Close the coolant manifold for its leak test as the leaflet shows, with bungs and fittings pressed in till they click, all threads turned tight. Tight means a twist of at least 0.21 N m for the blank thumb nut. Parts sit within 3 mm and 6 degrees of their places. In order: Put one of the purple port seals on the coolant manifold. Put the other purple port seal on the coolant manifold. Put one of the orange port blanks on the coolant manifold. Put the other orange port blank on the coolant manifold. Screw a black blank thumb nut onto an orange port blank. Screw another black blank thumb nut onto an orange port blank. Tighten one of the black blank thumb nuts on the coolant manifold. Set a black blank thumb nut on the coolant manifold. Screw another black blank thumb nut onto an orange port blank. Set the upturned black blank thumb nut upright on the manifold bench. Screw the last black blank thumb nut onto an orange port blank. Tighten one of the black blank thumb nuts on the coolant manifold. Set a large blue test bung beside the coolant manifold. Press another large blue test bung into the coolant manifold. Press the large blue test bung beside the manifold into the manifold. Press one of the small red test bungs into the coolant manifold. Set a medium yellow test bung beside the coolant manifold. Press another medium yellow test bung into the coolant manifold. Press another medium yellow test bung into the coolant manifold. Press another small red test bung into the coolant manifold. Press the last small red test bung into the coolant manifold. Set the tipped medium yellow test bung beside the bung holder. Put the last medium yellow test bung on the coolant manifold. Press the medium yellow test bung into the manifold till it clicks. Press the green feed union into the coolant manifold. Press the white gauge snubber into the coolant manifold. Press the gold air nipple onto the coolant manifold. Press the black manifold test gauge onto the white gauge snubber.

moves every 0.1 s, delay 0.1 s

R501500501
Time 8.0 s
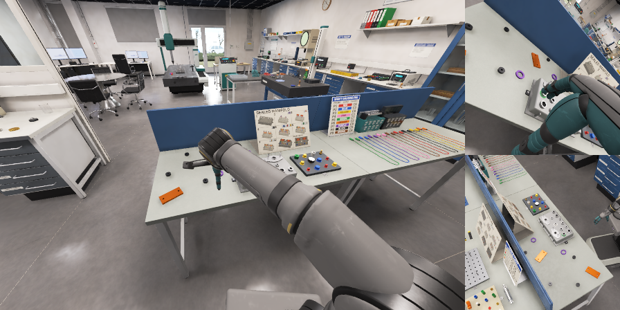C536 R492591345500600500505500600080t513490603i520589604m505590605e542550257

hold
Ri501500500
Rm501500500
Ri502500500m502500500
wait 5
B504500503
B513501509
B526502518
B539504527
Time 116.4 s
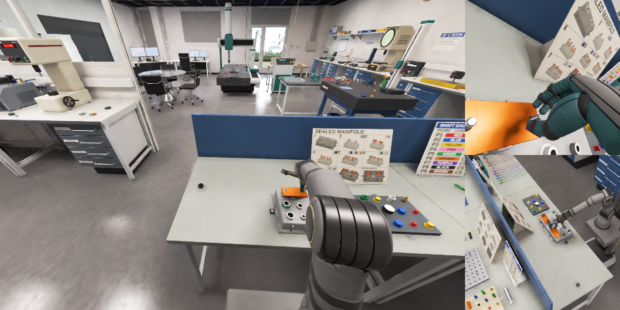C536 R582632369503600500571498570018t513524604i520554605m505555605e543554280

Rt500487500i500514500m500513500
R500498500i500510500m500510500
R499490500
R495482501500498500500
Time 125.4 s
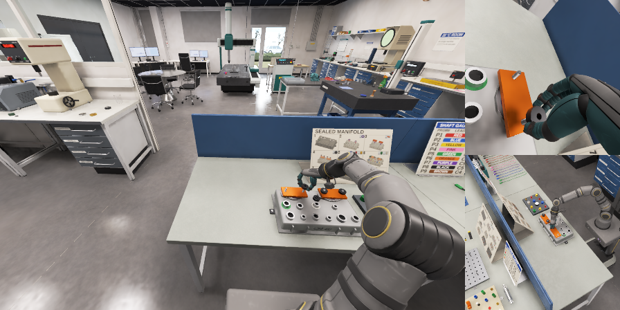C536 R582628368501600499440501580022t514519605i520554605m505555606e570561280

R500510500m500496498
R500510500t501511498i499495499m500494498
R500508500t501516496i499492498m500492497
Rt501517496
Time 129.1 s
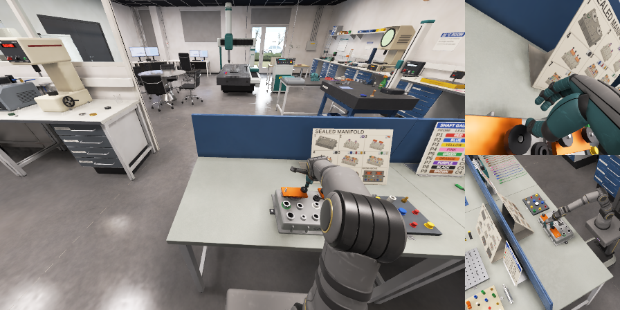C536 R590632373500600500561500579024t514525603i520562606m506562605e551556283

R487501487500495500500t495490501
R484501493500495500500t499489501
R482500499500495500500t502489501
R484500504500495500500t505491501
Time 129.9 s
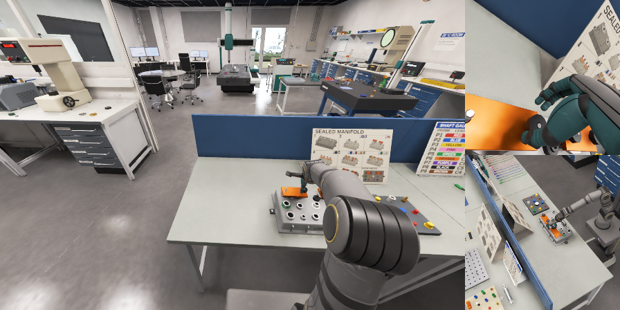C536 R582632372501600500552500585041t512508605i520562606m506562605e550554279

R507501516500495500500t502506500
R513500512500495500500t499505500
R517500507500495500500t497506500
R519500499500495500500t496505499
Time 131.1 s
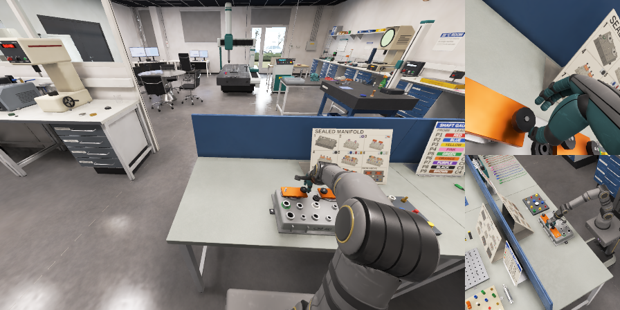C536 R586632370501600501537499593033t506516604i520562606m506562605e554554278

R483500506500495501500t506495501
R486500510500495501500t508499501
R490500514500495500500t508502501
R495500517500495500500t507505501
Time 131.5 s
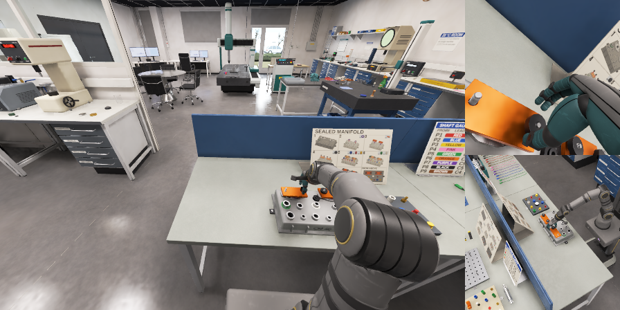C536 R582632372500600500532500595042t510507605i520562606m506562605e554554278

R501500518500495500500t506508500
R509500516500495500500t503510500
R515500511500495500500t500508499
R518500503500495500500t498506499
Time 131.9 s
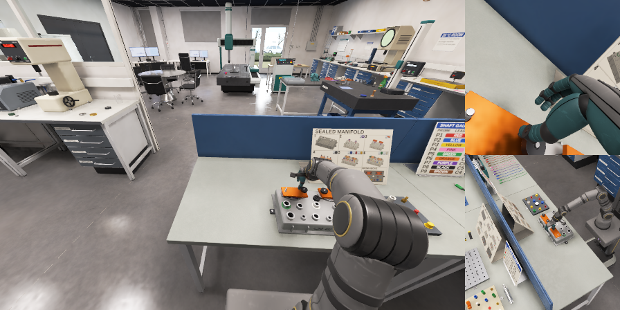C536 R583632377500600500526500597035t519514605i520562606m506562605e557557282

R519500496500495500500t495505499
R516501488500495500500t494502500
R510501483500495500500t492499500
R502502481500495500500t492494501
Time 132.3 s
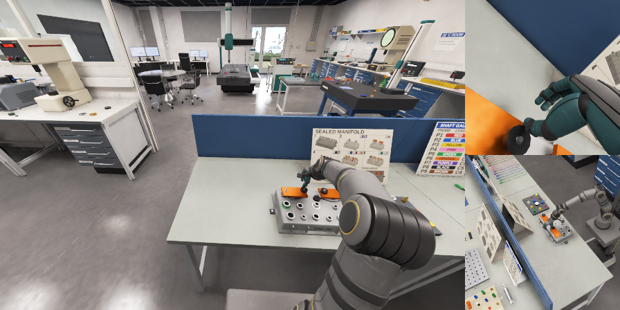C536 R587632376500600500521500598025t517524603i520562606m506562605e559557281

R494502482500495500500t494490501
R488501486500495500500t497488501
R484501490500495500500t500488501
R483500496500495500500t504489501
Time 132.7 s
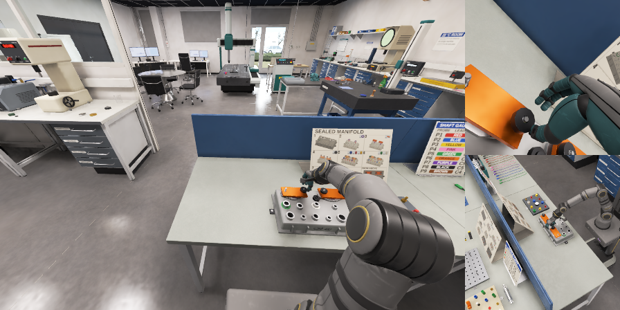C536 R585632371501600500515500599032t506517603i520562606m506562605e559555277

R482500501500495501500t507493501
R484500507500495501500t508497501
R486501511499495501500t508501501
R491501515499495500500t507505501
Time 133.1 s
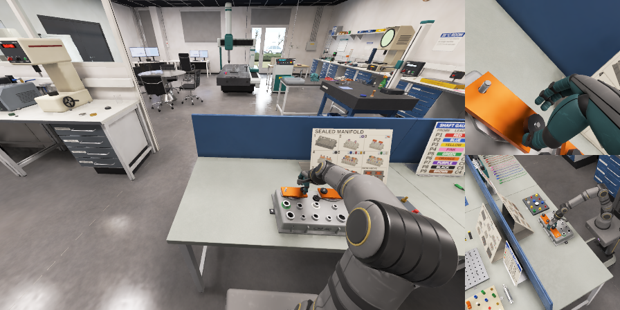C536 R581632372500600500510500600043t511506604i520562606m506562605e558555277

R496501518500495500500t505508501
R505500517500495500500t502508500
R512500514500495500500t500508500
R517500508500495500500t498508499
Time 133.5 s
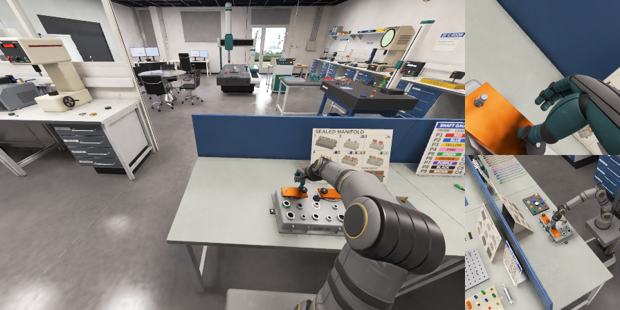C536 R580632377500600500505500600038t518511605i520562606m506562605e560557280

R520500500501495500500t495507499
R518500492501495500500t493504499
R513501485500495500500t492500500
R506501482500495500500t492495500
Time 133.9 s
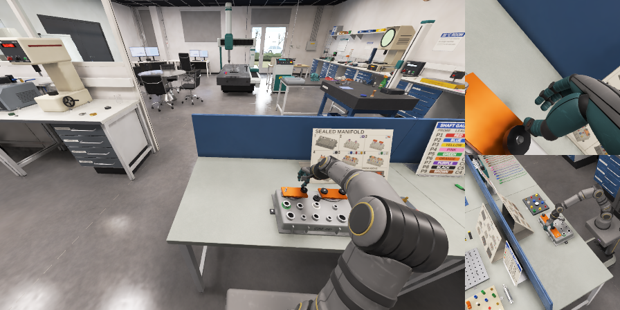C536 R585632377500600500500500600025t517524603i520562606m506562605e564559281

R498502481500494500500t493491501
R492501483500494500500t496488502
R487501485499494500500t500487502
R488501490t504488501
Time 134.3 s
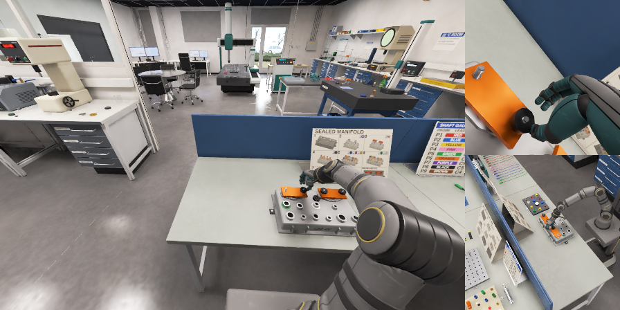C536 R585632372501600501494499600029t506520604i520562606m506562605e564557278

R491501494t506492501
Rt507496501
Rt505502500
Rt502506500
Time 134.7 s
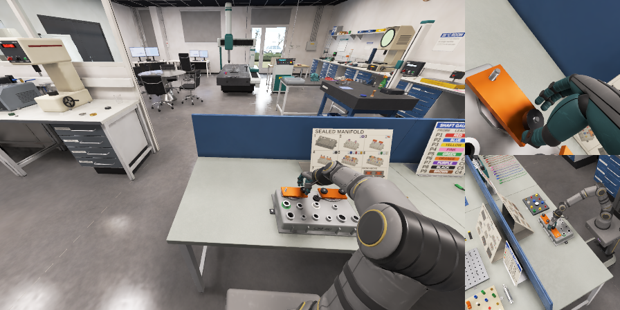C536 R582633370500600500491500600039t512510605i520562606m506562605e563556276

Rt500507500
R497500500t500506500
R490500498t500506500
R484500499
R485500508t501506499
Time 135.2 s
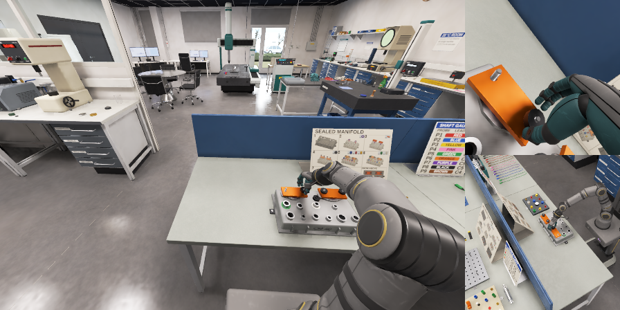C536 R582633370500600500491500600035t512514605i520562606m506562605e563556276

R491500517t501506499
R499500522t501501500e510509514
R504500522
R510500519t499500500
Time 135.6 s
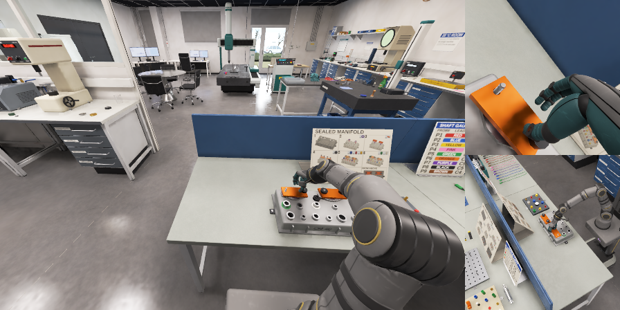C536 R578633373500600500491500600031t514518604i520562606m506562605e563557278

R515500514
R520501506t495502499
R521501497
R518501489t493498500
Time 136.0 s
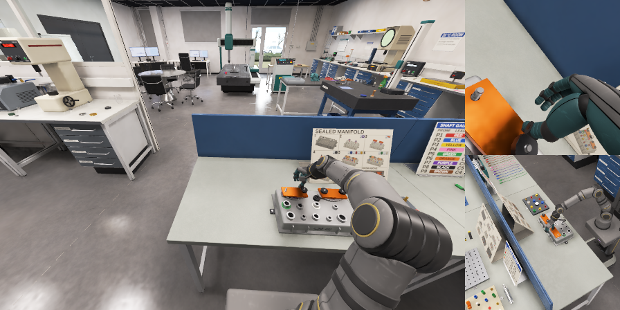C536 R581633378500600500491500600029t517520604i520562606m506562605e566559281

R513501483
R504501481t496492501
R497501482t498490501
R491501484t501490501
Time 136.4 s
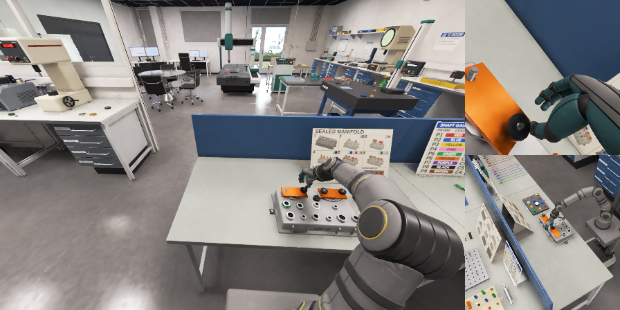C536 R586633374500600500491500600026t509523603i520562606m506562605e567559279

R488501487t504491501
Rt506494501
R493500496t507497501
Rt507501501
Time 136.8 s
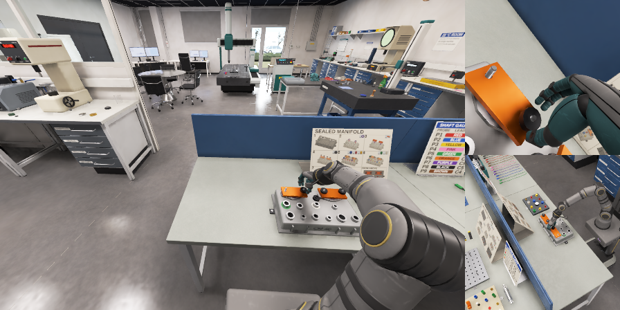C536 R583633370500600500491500600037t508512604i520562606m506562605e565557276

Rt503504500
Rt501505500
Rt500502500i500498500m500498500
R500500498i500494500m500494500
R500501495
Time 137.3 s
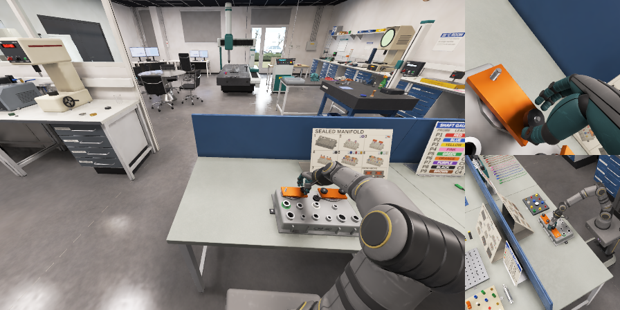C536 R582633370500600500491500600035t513513605i520561606m506561605e564556275

R501501494t500502500i500497500m500497500
R501500495500501500500t500513498i500495499m500496498
R500500498500502500500t501524494i499490497m499491496
R500500499500504500500t503532488i498485494m499485493
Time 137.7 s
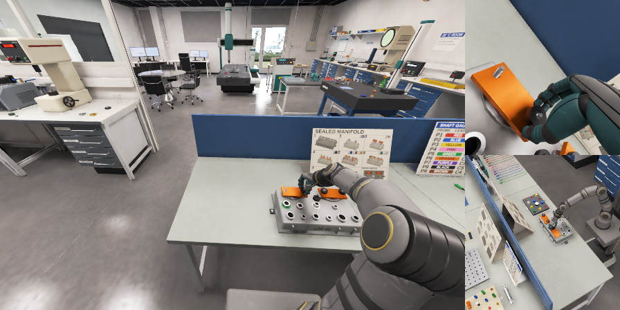C536 R582633368500600500491500600027t513516605i520556606m506557605e564556274

R500500499500514500500t503529488i498485494m499485493
R500500500500527500500t503530488i497484494m499483493
R500500500500538500500
R500500500500545500500t503528489
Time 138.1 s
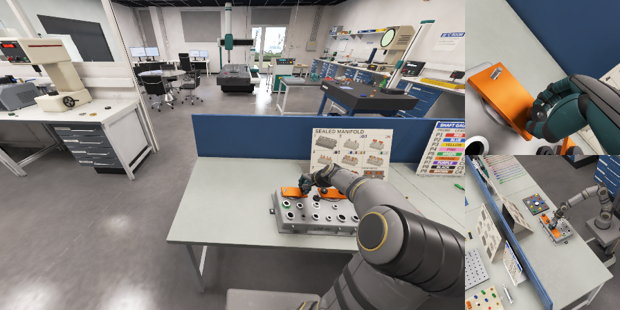C536 R582633368500600500504500600020t513522604i520555605m504556605e560555274

R500499500500549500500t503524492i498486496m501487495
R500499500500553500500t502521493i499487496m502488496
R500499500501555499500t502518494i499488496m502489496
R500499500501553498500t501516495i498489497m501490496
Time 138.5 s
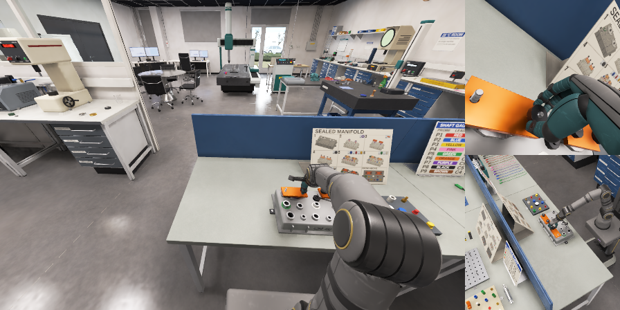C536 R582633368499600499559502581021t512522604i521555605m505556605e549554277

R500499500501547498500t502513496i498491497m500490496
R500499500500533498500t502512497m500491497
R500499500500518499500t502511498i498491498
Rt502514496m500489496
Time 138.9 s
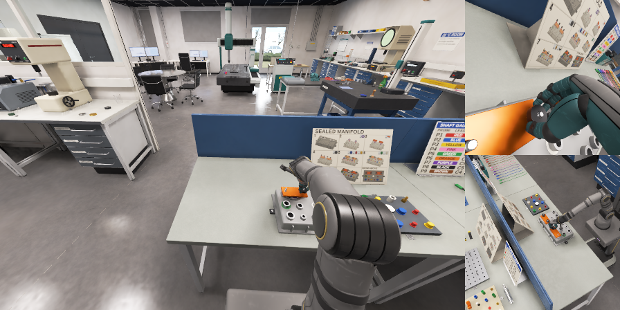C536 R583633368500600500589500545022t512521604i521555605m505557605e546556283

Rt503517495i498490497
Rm499489496
Rt503516496
Rt502509498i499495499m500494498
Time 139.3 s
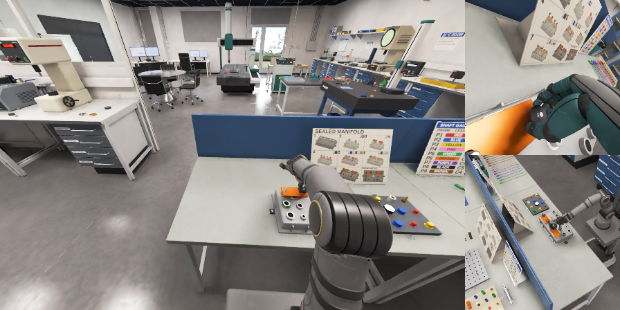C536 R583633368500600500591500542022t512521604i521555605m506557605e546556283

Rt500501500i499500500m501499500
Rt500499500i500501500m501501500
Rt500499500i500501500m500501500
Rt500498500i500502500m500502500
Rt500497500i500502500m500502500
Rt500492500i499510499m500508499
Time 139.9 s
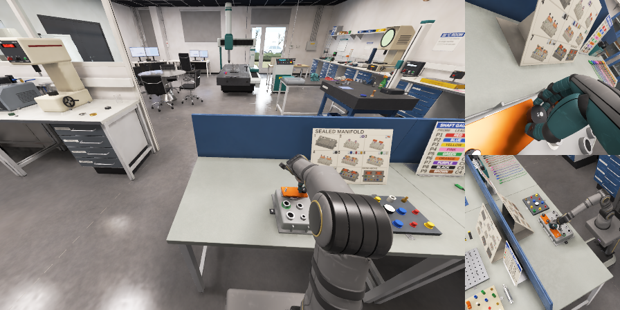C536 R582633368500600500591500542028t512518604i521558606m506560606e546556283

Rt500490500i499512499m500510499
hold
Rt501496500i500504500
hold
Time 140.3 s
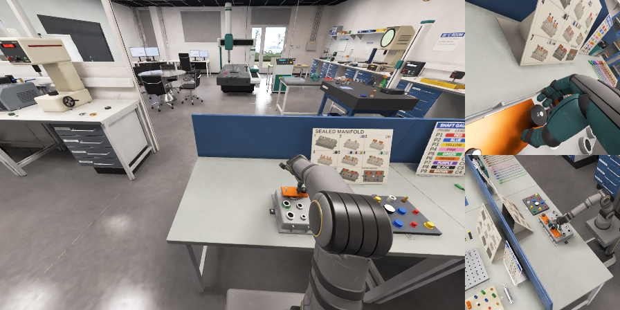C536 R582633368500600500591500542047t512510604i520570605m506569605e546556283

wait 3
R500497500500498500500
R500494500500494500500
R501488500499487500500
R502483499498478499500
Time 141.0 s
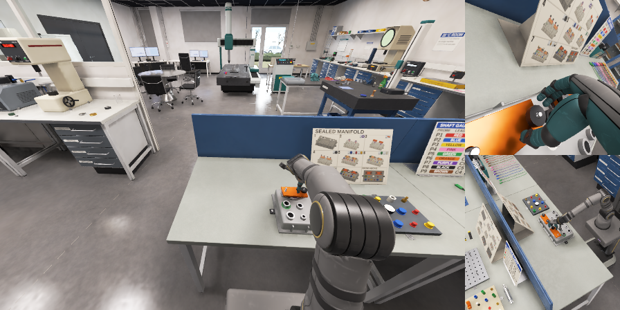C536 R582632368500600500589500545048t513509604i520570605m506570605e546556283

R504481498497469498500
R506483497496463496500
R508488496495460494500
R509492495494459492500
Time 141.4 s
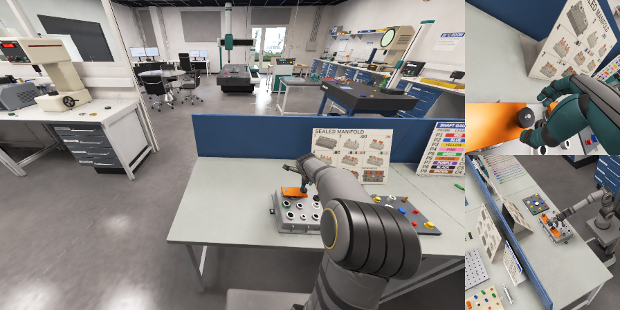C536 R584626367505600496566500575048t513509604i520570605m506570605e548553276

R510496494494458490500
R510497493495458489500
R511499493496457489500
R511499492498458488500
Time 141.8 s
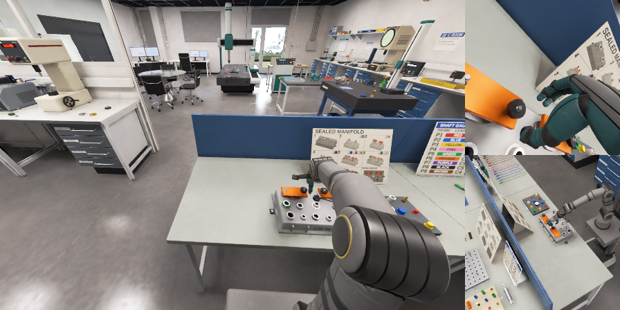C536 R587625365516599495531500595048t513509604i520570605m506570605e549552272

R511499492499458488500
R511499492501458488500
R511498492502458488500
R511499493503460489500
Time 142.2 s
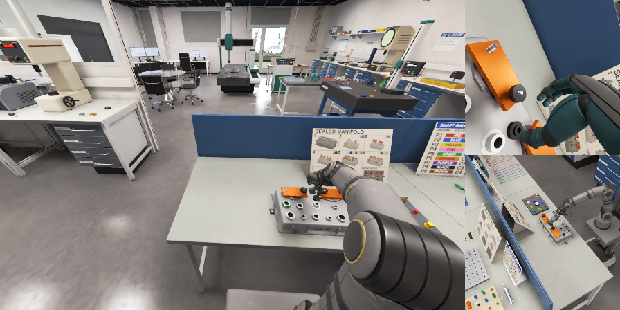C536 R590625363529596504485500599048t513509604i520570605m506570605e552552269

R509499494504465491500
R507499496504473493500
R505499497503481495500
hold
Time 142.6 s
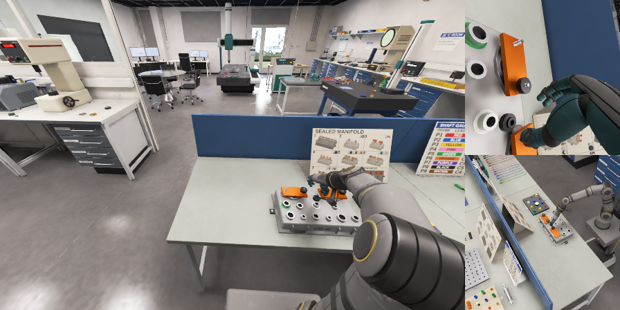C536 R593624361534592521448500586048t513509604i520570605m506570605e555552268

hold
hold
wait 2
Ri500501500m499499500
Rt500496501i499505501m499490497
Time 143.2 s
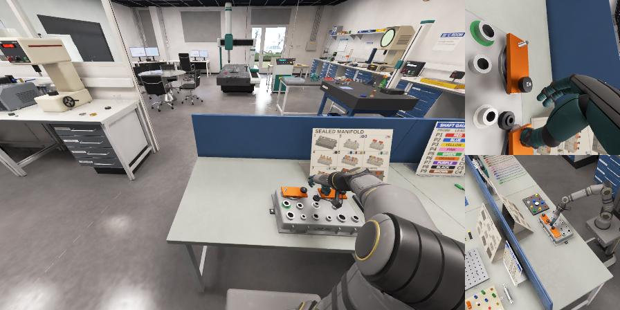C536 R594624361534591523445500584048t513509604i520570605m506570605e555552268

Rt500489501i496512501m498475485
Rt500484499i495515499m499471470
Rt500485498i495513498m501478466
Ri496507498m501491474
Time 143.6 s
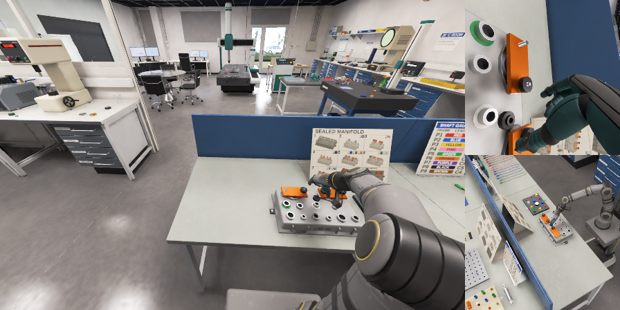C536 R594624361534591523445500584056t513494604i515586605m504539576e555552268

hold
Rm500500494
hold
Rt500505501i500496501
R500501501500502500500t500510501i500490501
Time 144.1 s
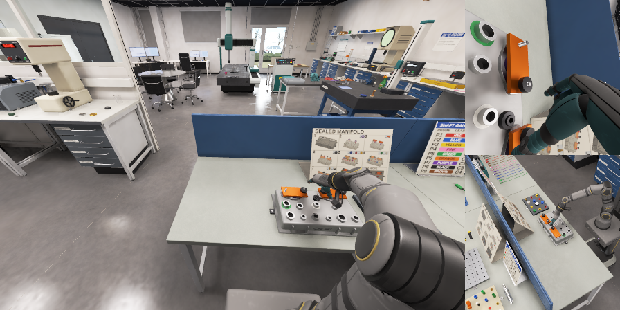C536 R594624361534591523445500584059t513490604i513587604m505537562e555552268

R501502501500504500500t500513501i500489501
R501504501500505500500t500513500i500487500
R501504501500506500500t500512500i500488500
R500505501500506500500t500504500i500497500
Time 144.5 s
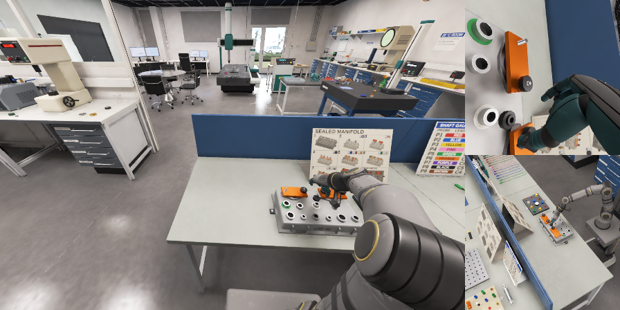C536 R594625361535591521449500586035t513506604i513571605m505537562e555552269

R500505502500506500500t500511500i500490500m500500499
R501505502500506500500t500501500i500498500m501500500
R501505502500505500500t500503500i500496500
R501505501500505500500t500507499i500491499
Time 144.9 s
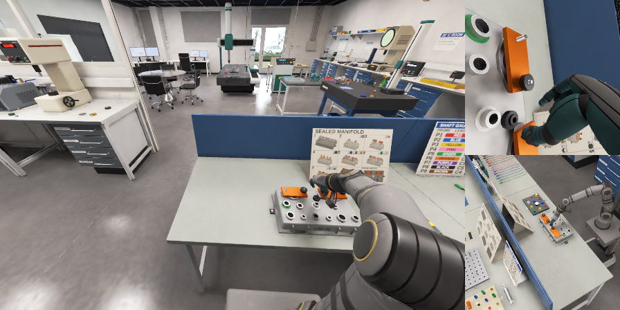C536 R594627361536591519454500589027t513512605i513566605m505537562e555552269

R501506501500505500500t501521496i502478495m500500498
R501506501t500501500i500501500m499500500
R502507501
R502508501t499490502
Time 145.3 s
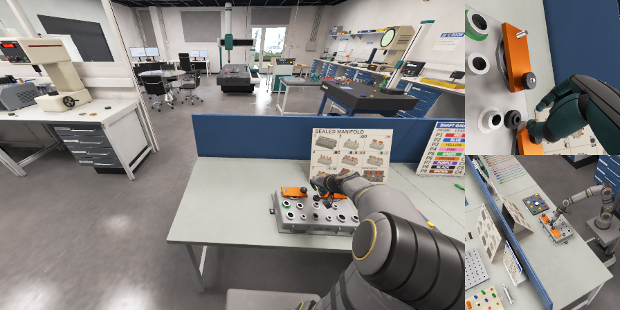C536 R594629362537591517459500591013t513521604i513557604m505537561e555552269

R502509501m500500501
R502511502t500498500i500502500
R503513502
R503515502
